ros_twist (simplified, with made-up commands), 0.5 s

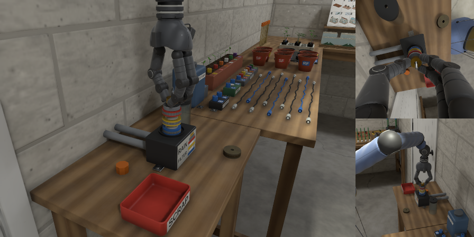R 701 54 173, -3 1 -100, -100 1 3, 16, tips 0 -20 176, 15 20 178, -15 17 178. Camera 272 492 398, 61 -67 -42, -73 -68 2

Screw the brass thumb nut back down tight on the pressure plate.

twist: {linear: {x: 0.001, y: -0.005, z: -0.001}, angular: {x: 0.02, y: 0.01, z: -1.24}}
gripper: {position: 0.001}
thumb: {thumb_x: 0.000, thumb_y: 0.002, thumb_z: -0.002}
index: {index_x: 0.000, index_y: 0.000, index_z: 0.000}
middle: {middle_x: 0.000, middle_y: 0.000, middle_z: 0.000}
